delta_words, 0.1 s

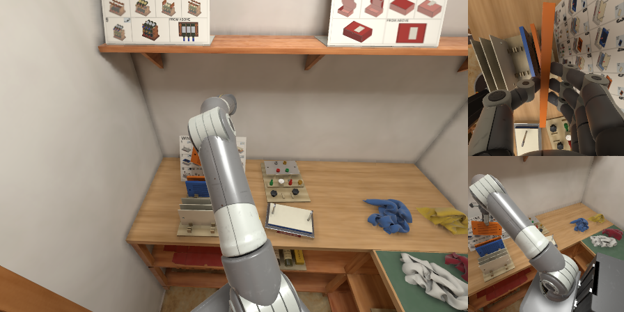R -106 667 799, -25 97 4, 29 3 96, 8, tips 0 -19 176, 30 13 178, 0 12 178, -30 12 178. Base. Head -35 41. Camera 1852, 0 66 75, 100 0 0

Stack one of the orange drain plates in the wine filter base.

R right 41 up 8 near 24 cw 11 tipleft 10 close 8t500520492i500490496m500489496r500489496
